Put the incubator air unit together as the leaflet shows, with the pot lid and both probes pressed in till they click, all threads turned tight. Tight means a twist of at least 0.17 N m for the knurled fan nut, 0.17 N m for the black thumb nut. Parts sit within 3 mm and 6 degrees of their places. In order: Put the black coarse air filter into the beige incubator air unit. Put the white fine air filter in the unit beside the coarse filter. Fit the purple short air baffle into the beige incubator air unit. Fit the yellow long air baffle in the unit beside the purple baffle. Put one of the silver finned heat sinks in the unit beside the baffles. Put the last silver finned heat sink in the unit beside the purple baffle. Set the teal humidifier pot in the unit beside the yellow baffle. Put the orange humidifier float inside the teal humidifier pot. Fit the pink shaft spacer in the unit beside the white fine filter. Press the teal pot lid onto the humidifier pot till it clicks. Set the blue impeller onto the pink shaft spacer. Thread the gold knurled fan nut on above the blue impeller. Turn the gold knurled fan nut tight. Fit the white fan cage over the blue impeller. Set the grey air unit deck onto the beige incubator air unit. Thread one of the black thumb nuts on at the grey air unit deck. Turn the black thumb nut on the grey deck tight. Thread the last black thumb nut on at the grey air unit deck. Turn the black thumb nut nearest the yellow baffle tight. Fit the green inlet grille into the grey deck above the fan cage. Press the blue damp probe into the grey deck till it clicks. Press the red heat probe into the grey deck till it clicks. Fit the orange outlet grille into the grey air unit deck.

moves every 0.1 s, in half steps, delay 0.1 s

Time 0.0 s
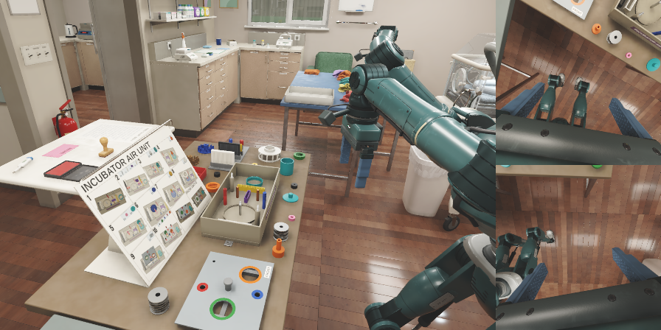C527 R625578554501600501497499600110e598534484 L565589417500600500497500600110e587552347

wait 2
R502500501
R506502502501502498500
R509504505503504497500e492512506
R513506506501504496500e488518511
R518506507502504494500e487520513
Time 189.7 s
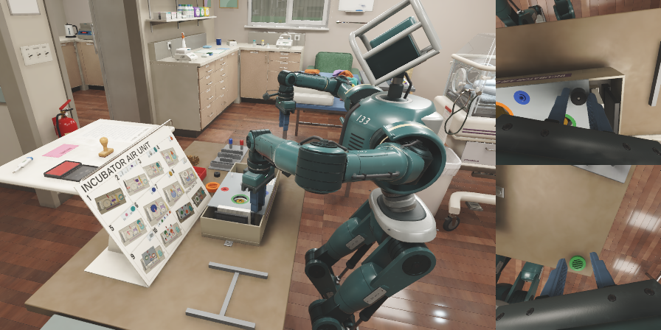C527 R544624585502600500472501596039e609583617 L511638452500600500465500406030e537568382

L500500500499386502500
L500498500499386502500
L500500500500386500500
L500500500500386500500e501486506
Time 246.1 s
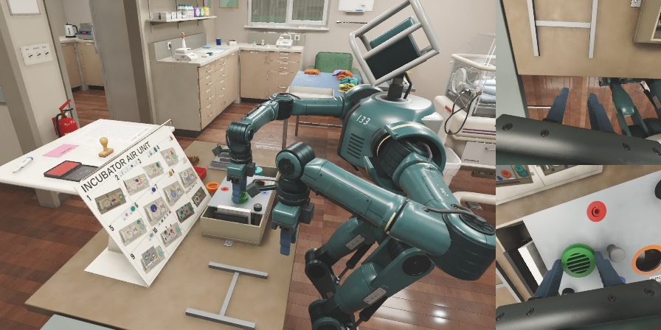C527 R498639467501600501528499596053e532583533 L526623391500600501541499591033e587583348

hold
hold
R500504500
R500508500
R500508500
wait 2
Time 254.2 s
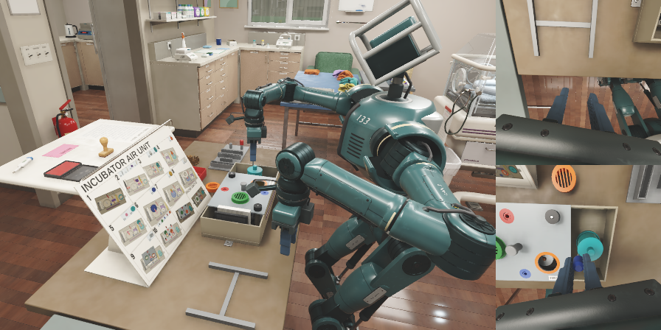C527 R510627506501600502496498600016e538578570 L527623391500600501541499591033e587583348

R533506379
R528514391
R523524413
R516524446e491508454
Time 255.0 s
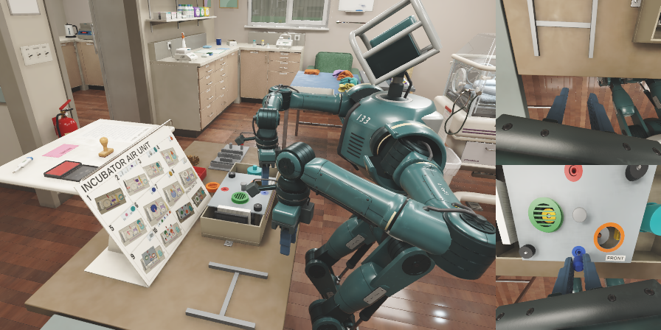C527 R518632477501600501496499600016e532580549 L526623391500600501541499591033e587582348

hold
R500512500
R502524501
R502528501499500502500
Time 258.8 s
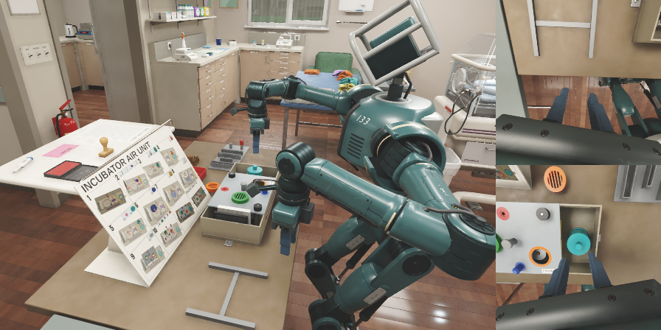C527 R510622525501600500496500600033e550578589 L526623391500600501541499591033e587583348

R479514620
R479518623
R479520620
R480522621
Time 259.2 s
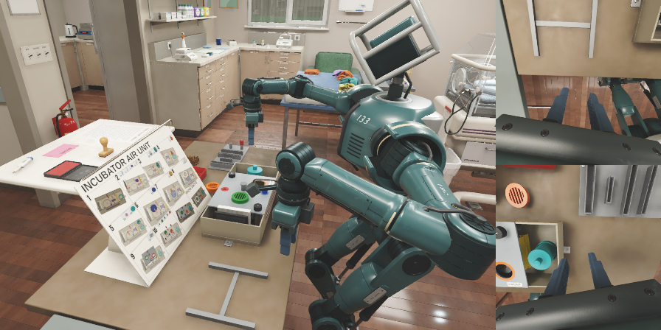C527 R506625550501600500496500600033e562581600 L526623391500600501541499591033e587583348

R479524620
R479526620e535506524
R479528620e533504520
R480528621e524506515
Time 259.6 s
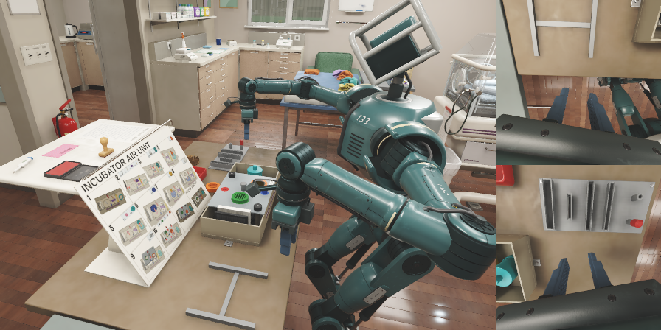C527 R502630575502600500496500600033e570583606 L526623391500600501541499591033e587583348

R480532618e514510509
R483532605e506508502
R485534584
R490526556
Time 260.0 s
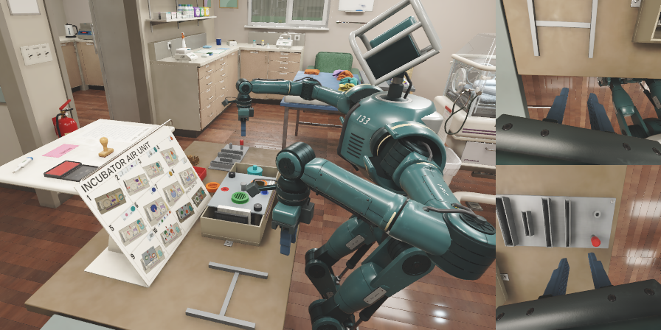C527 R499637598502600499496501600033e572585607 L526623391500600501541499591033e587583348

R495512525
hold
hold
hold
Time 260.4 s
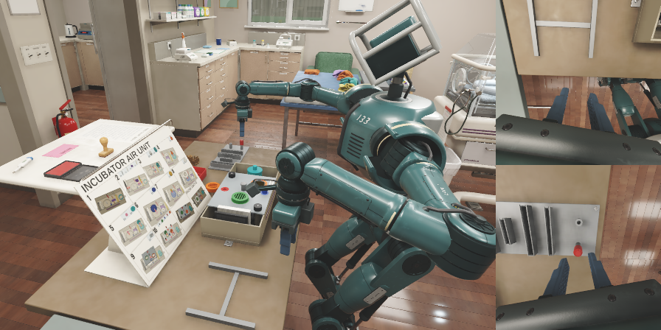C527 R498639603501600500496500600033e571585607 L526623391500600501541499591033e587583348

hold
R497524500
R496548499
R498558499501498498500
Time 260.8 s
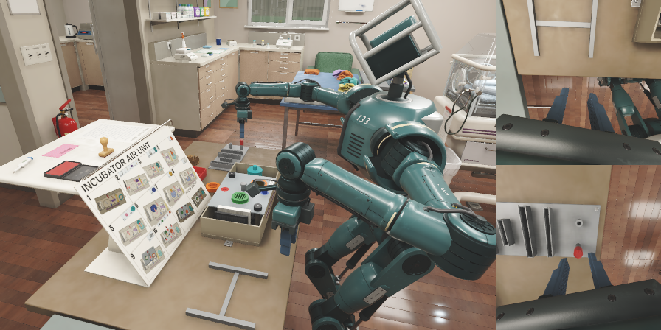C527 R497644603501600500496500600033e571587606 L527623391500600501541499591033e587583348

R498550499
R500530500500500500500
hold
hold
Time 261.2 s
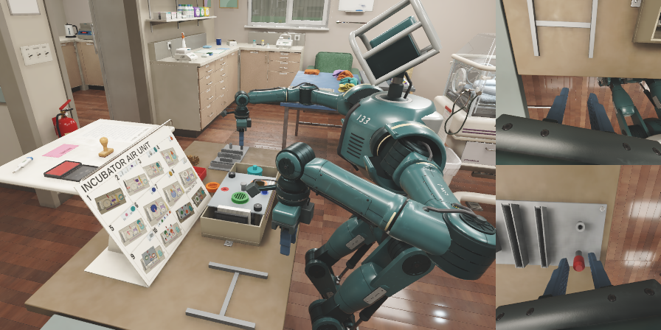C527 R497651603502600500496500600033e570590606 L526623391500600501541499591033e587583348

hold
R500500500500500500467
hold
hold
hold
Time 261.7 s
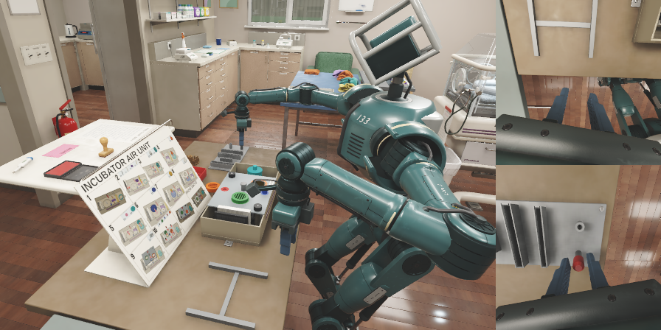C527 R497651603502600500496500600019e571590606 L526623391500600501541499591033e587583348

hold
hold
R500494500
R500472500
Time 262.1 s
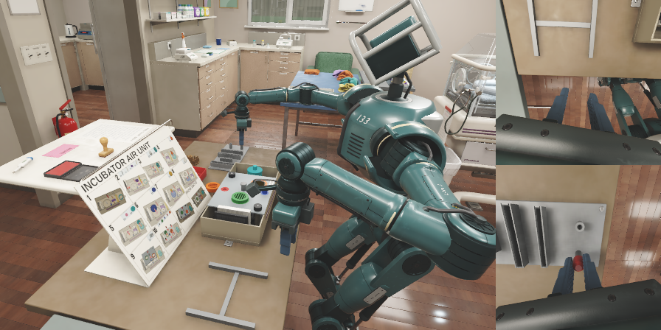C527 R497651603502600500496500600016e571589606 L526623391500600501541499591033e587583348

R499448494
R497438463
R492442428e485476493
R489452400e476480485
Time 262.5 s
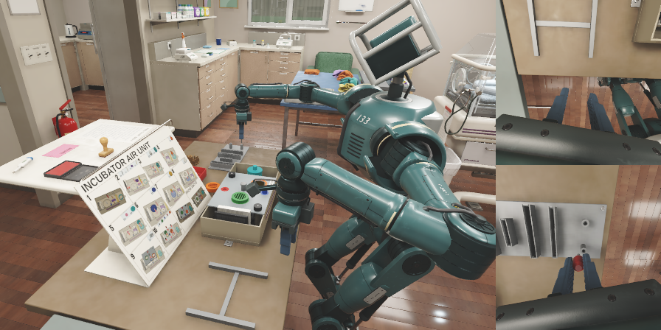C527 R496639596502600500496500600016e569586606 L527623391500600501541499591033e587583348

R489462385e467484478
R490472375
R490476375
R490480375
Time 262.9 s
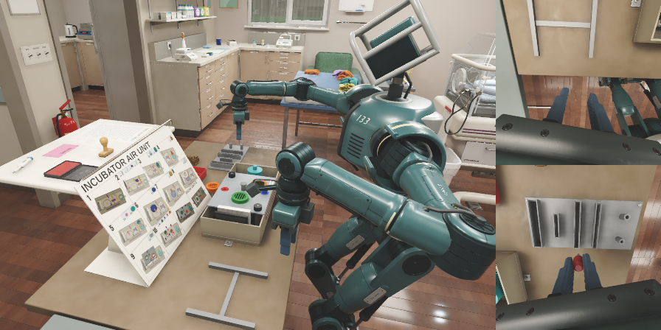C527 R494633571502600501496499600016e561583600 L526623391500600501541499591033e587583348

R488482373
R488484373e442490444
R487486375e444486438 Le503502500
R488488373e444484430
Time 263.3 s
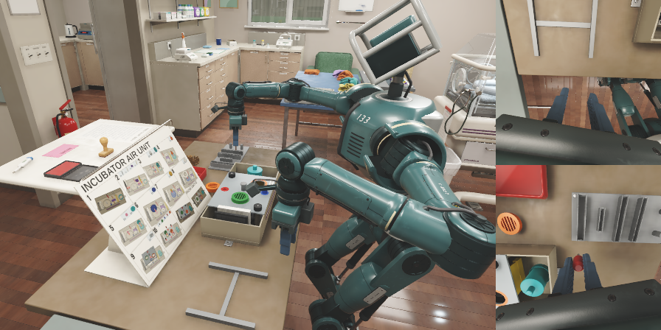C527 R491629545502600501496499600016e550581589 L526623391500600501541499591033e587582348

R490490375
R488488373
R488494373
R488498373
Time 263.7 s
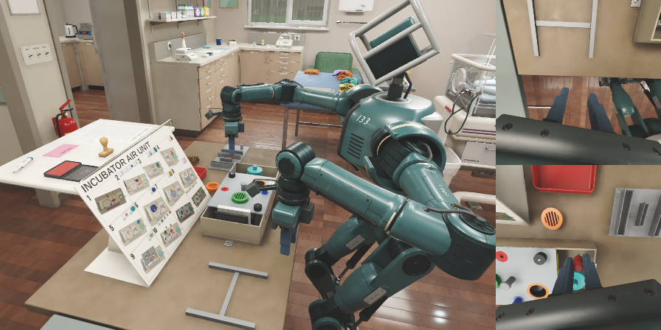C527 R488627518502600501496499600016e539580571 L526623391500600501541499591033e587583348

R489500372
R488504373e472496393
R487508378e480494390
R490518396e490500406
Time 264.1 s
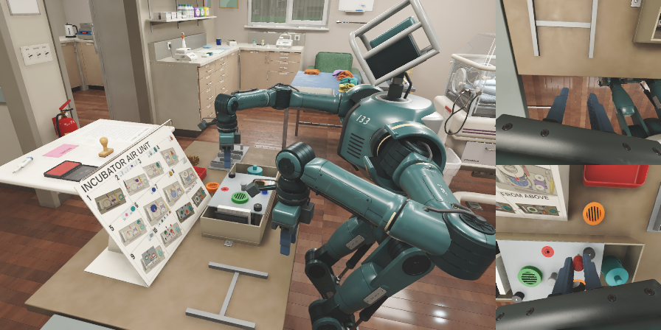C527 R486628492502600502496499600016e532579548 L526623391500600501541499591033e587583348

R493526424
R496520461
hold
hold
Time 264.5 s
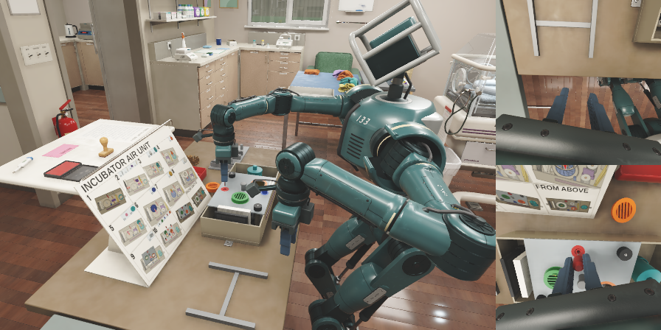C527 R485631481501600501496499600016e532581538 L526623391500600501541499591033e587583348

hold
R500514500
R500526500
R500530500
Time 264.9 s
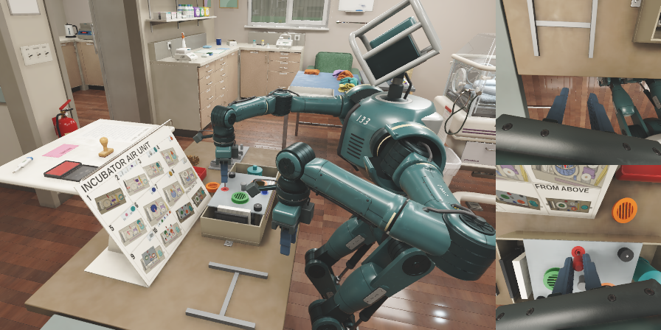C527 R485634481501600501496499600016e532582539 L526623391500600501541499591033e587583348

R500524500
R500514500
hold
hold
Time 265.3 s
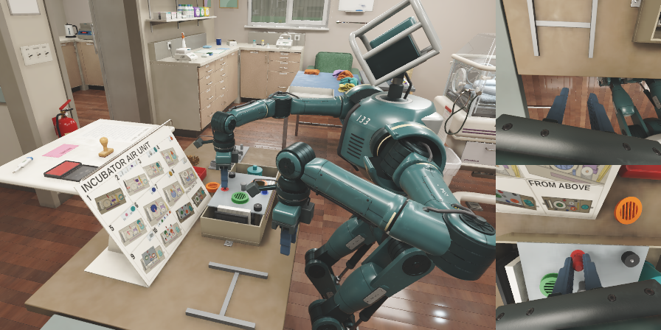C527 R485637482501600501496499600016e532584539 L526623391500600501541499591033e587583348

hold
R500512500
R500522500
R500530500
R500532500
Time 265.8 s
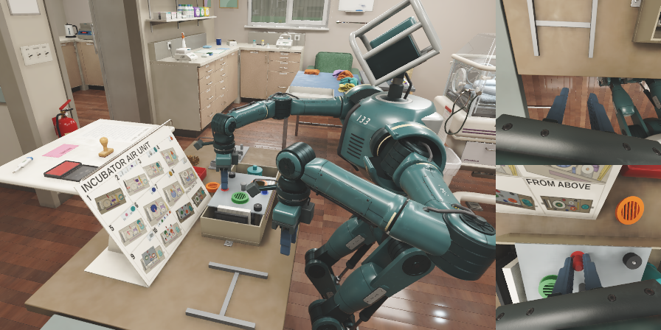C527 R485639482501600501496499600016e532585539 L527623391500600501541499591033e587583348

R500528500
R500522500
R500516500
R500512500
R500506500
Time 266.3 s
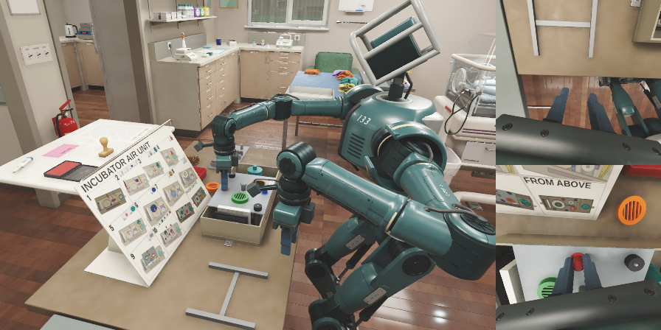C527 R485640482501600501496499600016e532586539 L527623391500600501541499591033e587583348

R500502500
hold
hold
R500500500500500500519
hold
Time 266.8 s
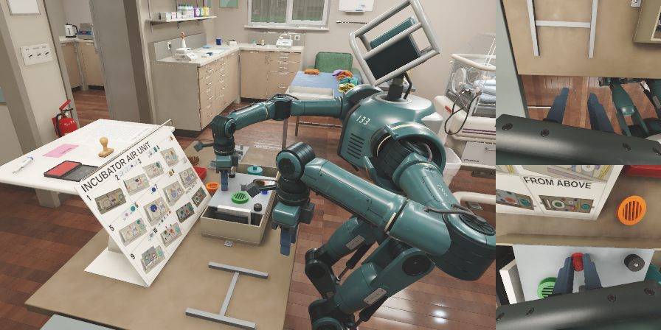C527 R485640482501600501496499600016e532586539 L527623391500600501541499591033e587583348

hold
R500500500
hold
hold
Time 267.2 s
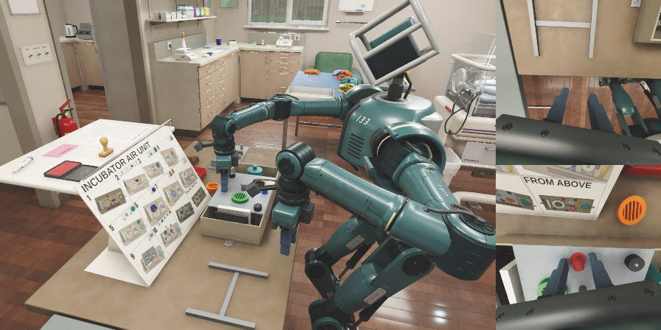C527 R485640482501600501496499600035e532586539 L526623391500600501541499591033e587583348

R500486500
R500462500
R496442507500504500500
R489436522500512500500
R477454546500524500500e504472527
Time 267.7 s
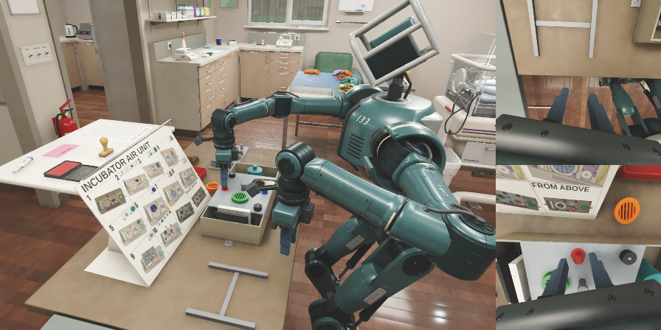C527 R484631483501600501498499600035e532581540 L527623391500600501541499591033e587583348

R467488571500536500500e501490537
R461524585500542500500e503506547
R462548583500542500500
R466560576500538500500
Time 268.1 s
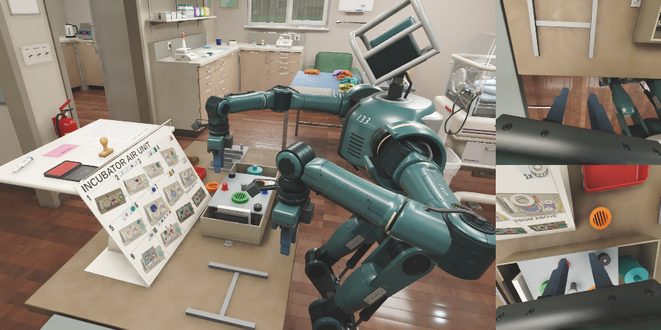C527 R478631497501600501523499597035e532581548 L526623391500600501541499591033e587583348

R468570567500534500500
R475570552500526500500
R485564534500516500500
R493544518500508500500
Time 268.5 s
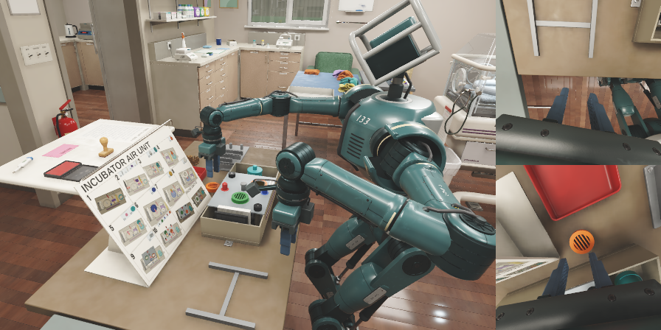C527 R472645510501600501544499590035e533589552 L526623391500600501541499591033e587583348

R498522506
hold
hold
R500498500
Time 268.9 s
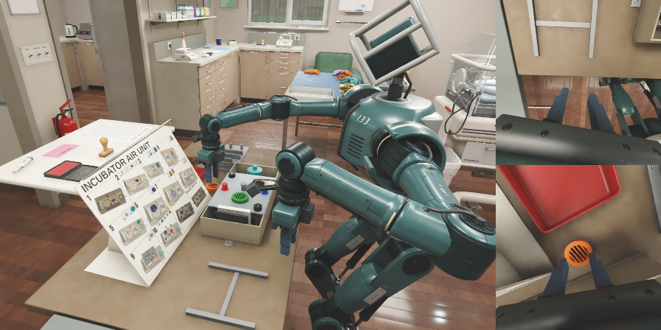C527 R471649511501600501546499589035e533590552 L526623391500600501541499591033e587583348

R500502500500500500534
R500512500
R500520500
R500520500
R500524500
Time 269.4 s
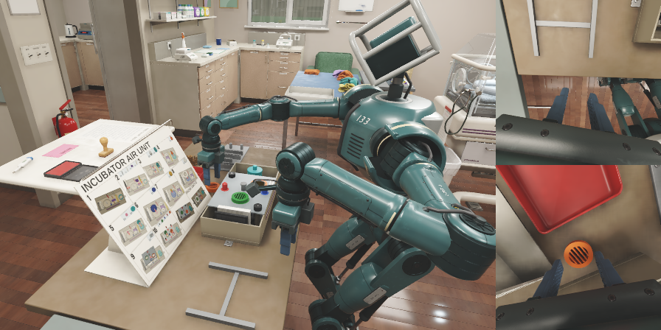C527 R471652511501600501546499589063e533592552 L526623391500600501541499591033e587583348

R500534500
R500532500
hold
hold
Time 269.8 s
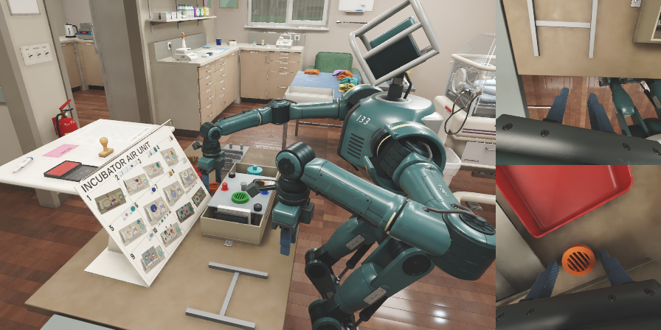C527 R472657511501600501546499589069e533595551 L526623391500600501541499591033e587583348

hold
R500500500500500500460
R500500500500500500460
R500500500500500500460
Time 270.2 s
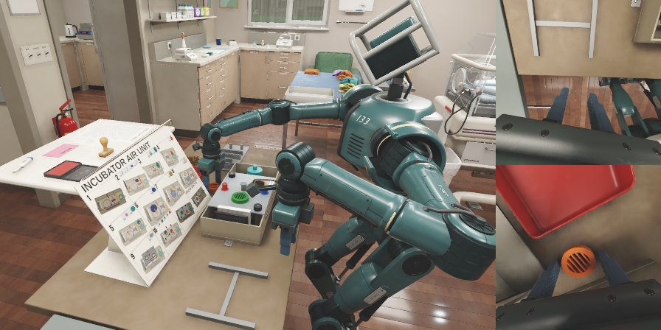C527 R472657511501600501546499589057e533594551 L526623391500600501541499591033e587583348

R500500500500500500460
R500500500500500500490
R500500500500500500490
R500478497500498500490
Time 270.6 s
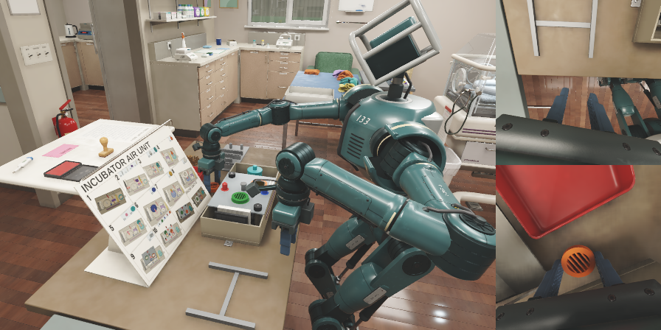C527 R472657511501600501546499589053e533594551 L526623391500600501541499591033e587583348

R501438496500490500500e499460507
R505408494500474500500
R509404489500454500500
R518418481500438500500
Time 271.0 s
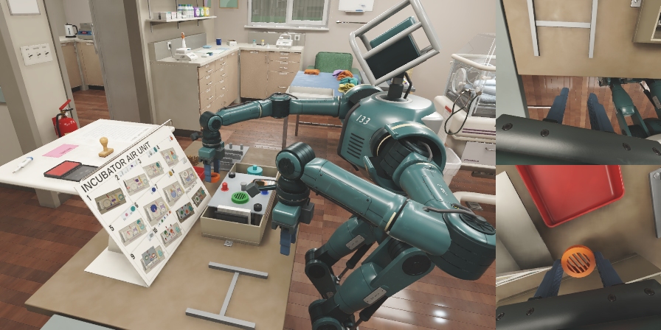C527 R472642510501600501529499596053e533586553 L527623391500600501541499591033e587583348

R529438477500432500500
R542458475501432498500
R557470472501432498500
R575482466500432500500e507486529
